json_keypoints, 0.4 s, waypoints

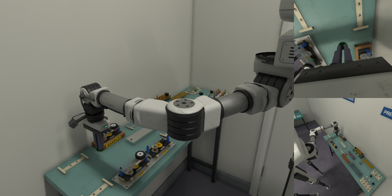R 744 348 872, 1 0 -100, 100 0 1, 9. Base. Camera 160 734 1347, 60 -70 -39, -78 -63 -5
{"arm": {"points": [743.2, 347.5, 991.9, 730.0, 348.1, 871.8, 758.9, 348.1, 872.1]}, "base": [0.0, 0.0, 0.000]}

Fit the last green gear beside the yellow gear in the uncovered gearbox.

{"arm": {"points": [650.0, 222.8, 1037.7, 640.6, 222.9, 917.6, 660.6, 222.9, 917.7]}, "base": [0.1, 0.0, 0.000]}
